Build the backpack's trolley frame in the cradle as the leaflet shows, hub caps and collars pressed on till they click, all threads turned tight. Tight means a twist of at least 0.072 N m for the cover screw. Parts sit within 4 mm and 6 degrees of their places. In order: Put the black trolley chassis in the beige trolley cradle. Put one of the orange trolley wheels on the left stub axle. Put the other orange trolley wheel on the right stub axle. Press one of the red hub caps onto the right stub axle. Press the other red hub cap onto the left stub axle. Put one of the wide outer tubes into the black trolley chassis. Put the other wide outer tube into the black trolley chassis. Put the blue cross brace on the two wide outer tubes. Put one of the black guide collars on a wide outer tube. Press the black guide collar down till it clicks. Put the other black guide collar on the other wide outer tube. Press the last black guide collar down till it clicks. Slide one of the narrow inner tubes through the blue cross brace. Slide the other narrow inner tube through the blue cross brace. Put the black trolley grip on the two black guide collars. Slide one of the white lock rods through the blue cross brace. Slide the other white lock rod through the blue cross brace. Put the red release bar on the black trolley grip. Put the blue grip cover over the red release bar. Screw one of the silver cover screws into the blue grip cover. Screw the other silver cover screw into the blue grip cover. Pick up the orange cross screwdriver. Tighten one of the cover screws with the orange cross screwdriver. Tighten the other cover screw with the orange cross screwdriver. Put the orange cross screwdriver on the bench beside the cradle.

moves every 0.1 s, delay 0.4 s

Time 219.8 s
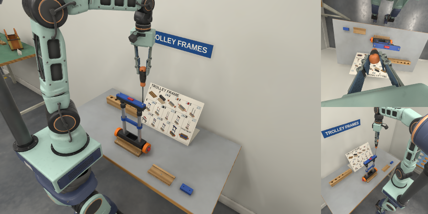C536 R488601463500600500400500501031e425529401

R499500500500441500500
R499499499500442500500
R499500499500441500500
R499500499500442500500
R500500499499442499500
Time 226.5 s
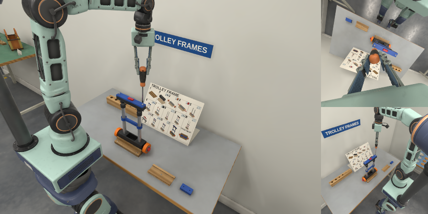C536 R487601463500600500405500469031e425529401

R499500499500441500500
R499500499500442500500
R499500499500441500500
R500500499500442500500
R500500499500441499500
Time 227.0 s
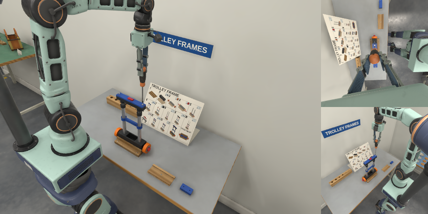C536 R487602462500600500496500400031e424529400

R500500499500441499500
R500500499500442500500
R501500500500441500500
R502500500500442500500
R501500499500441499500
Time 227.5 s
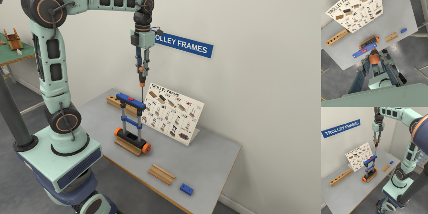C536 R487602462500600500582500442031e424528400

R501500499500442499500
R501500500500442499500
R501501501500444500500
R501505500499462500500
R500507500500481500500
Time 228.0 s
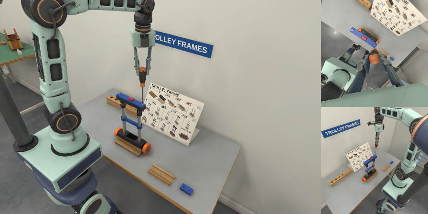C536 R487602462500600500583500556031e424529400

R499505500500493500500
R500502500
hold
hold
hold
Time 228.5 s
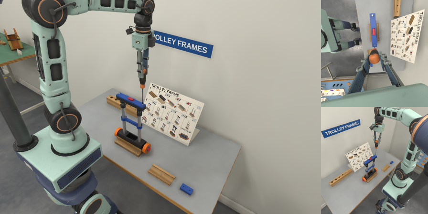C536 R488604462500600500537500593031e424529400

hold
hold
R500500500500504500500
R500501500500524500500
R499501500500546500500
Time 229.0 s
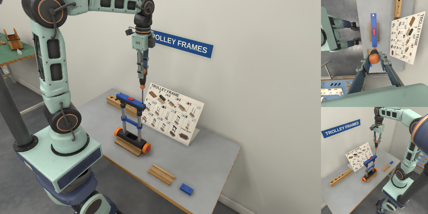C536 R488604462500600500536500593031e425529401

R499501500500556500500
R499501500500558500500
R499501500501558500500
R499501500501557500500
R499501501500557501500
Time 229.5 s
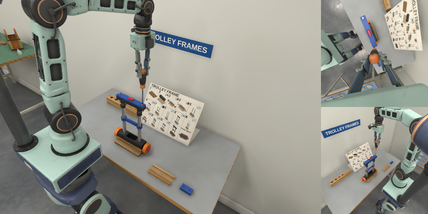C536 R487604462500600500587500549031e424529400

R499501501500558501500
R499501501500558500500
R499501501500558500500
R500501501500558501500
R501501501501558501500
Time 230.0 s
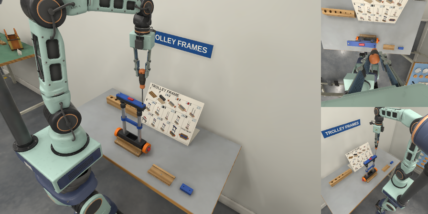C536 R487604462500600500584500446031e424529400

R501501501501557500500
R500501501500557500500
R501501501500558500500
R502501501500558500500
R501501500500558500500
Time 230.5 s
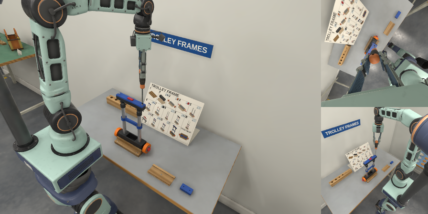C536 R487604462500600500501500400031e424529400

R501501500500558500500
R501501500501558500500
R501501500501558500500
R501501500500557501500
R501501500500553501500
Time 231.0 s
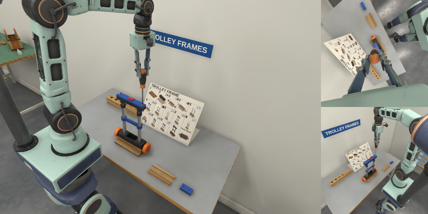C536 R487604463500600500411500454031e425529401

R501501500500534500500
hold
hold
hold
R500501500
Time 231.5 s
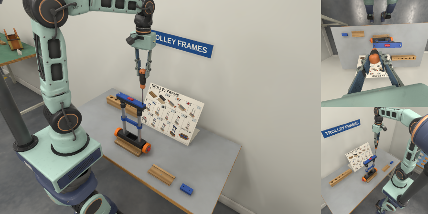C536 R488604462500600500411500545031e425529401

R500498500500497500500
R500493500500493500500
R500491501500485500500
R500495501500476500500
R499498500500465500500
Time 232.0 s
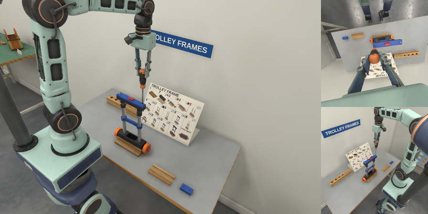C536 R488604462500600500410500544031e425529401

R499499500500452500500
R499500500500444500500
R499500501500441500500
R499500500500442500500
R499500500500442500500
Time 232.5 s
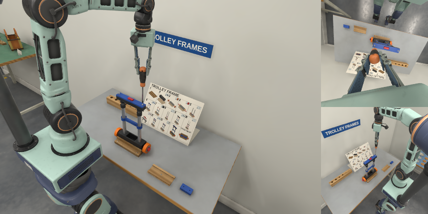C536 R487602463500600500402500479031e425529401

R499500499500442500500
R499500499500441500500
R500500499500442500500
R500500499500442500500
R500500499500442500500
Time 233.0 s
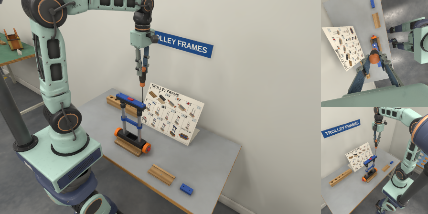C536 R487602463500600500475500403031e424529400

R500500499500442500500
R500500499500442500500
R500500499500442499500
R501500499500442499500
R501500499500442500500
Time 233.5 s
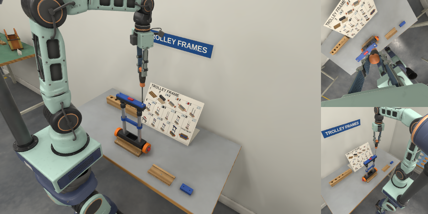C536 R487602462499600500568501426031e424529400

R501500500499442500500
R501501500500441499500
R500501500500441500500
R501500499500441500500
R501502500500453500500
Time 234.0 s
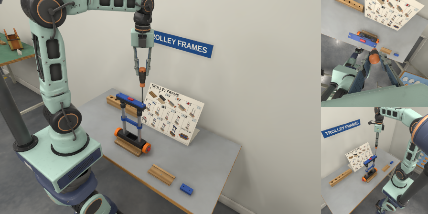C536 R487602462500600500593500537031e424529400

R500506500500472500500
R500507501500488500500
hold
R500501500
hold
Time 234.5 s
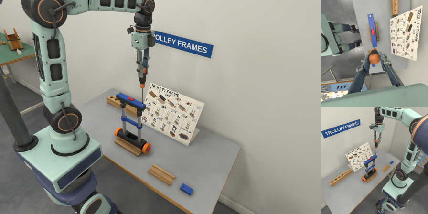C536 R487604462500600500539500592031e424529400

hold
R499501500500524500500
R499501500500549500500
R499501500500558500500
R499501500500557500500
R499501500500557500500
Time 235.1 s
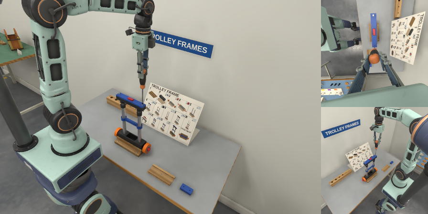C536 R488604462500600500549500587031e424529400

R499501500500558501500
R499501501500558501500
R499501501500558500500
R499501501500558500500
R500501501501558500500
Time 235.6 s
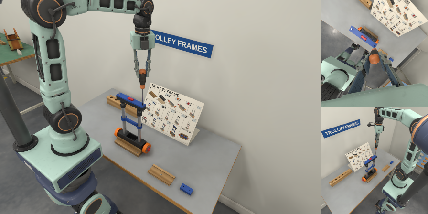C536 R487604462500600500600500508031e424529400

R501501501501559500500
R500501501500558501500
R500501501500557501500
R501501501500557500500
R501501501500558500500
